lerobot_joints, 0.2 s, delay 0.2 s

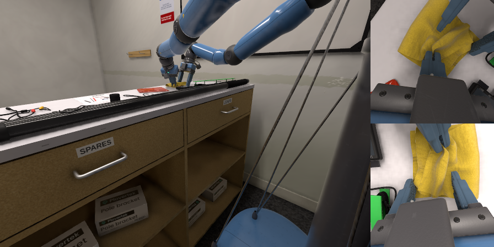R joints 10 53 54 19 -103 -96, 722 -253 922, 11 31 -94, 99 1 12, 66. L joints -25 67 20 26 -60 -49, 740 -183 925, 26 -54 -80, -91 -41 -3, 3. Torso joints 598. Camera -40 567 1041, 64 -69 -34, -74 -67 -2
{"right_j1.pos": 9.7, "right_j2.pos": 53.1, "right_j3.pos": 54.0, "right_j4.pos": 19.4, "right_j5.pos": -102.8, "right_j6.pos": -96.2, "right_grip.pos": 70, "left_j1.pos": -24.8, "left_j2.pos": 67.1, "left_j3.pos": 19.9, "left_j4.pos": 26.2, "left_j5.pos": -59.6, "left_j6.pos": -49.4, "left_grip.pos": 3, "t1.pos": 598.5}

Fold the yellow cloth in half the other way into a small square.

{"right_j1.pos": 9.7, "right_j2.pos": 53.1, "right_j3.pos": 53.7, "right_j4.pos": 19.4, "right_j5.pos": -102.3, "right_j6.pos": -96.2, "right_grip.pos": 70, "left_j1.pos": -24.8, "left_j2.pos": 68.8, "left_j3.pos": 16.3, "left_j4.pos": 26.6, "left_j5.pos": -58.1, "left_j6.pos": -50.3, "left_grip.pos": 0, "t1.pos": 598.2}
